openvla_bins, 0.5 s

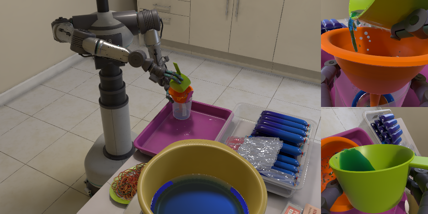R 62 -85 1190, 85 53 2, 19 -27 -95, 59, tips 0 -36 96, 8 36 97, -8 33 97. L 78 -37 1251, 49 59 -64, -87 36 -34, 65, tips 0 39 96, 8 -33 98, -8 -42 97. Camera 755, -2 -83 -56

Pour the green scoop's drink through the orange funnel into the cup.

129 127 130 118 121 132 135 128 128 128 128 128 128 128 128 128 128 128 128 128 128 128 155 128 128 128 128 128 128 128 128 128
